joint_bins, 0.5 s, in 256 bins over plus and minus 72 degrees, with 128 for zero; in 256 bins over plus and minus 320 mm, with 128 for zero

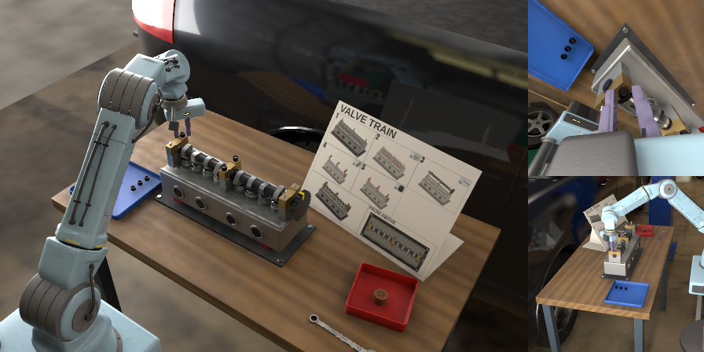R joints -8 41 23 77 -38 76 -42, 616 208 190, 0 0 -100, 80 -60 0, 21. Torso joints 492. Base. Camera -224 -666 1030, 63 44 -64, 57 -82 0

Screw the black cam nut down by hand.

141 131 149 130 112 131 35 75 128 128 128 128
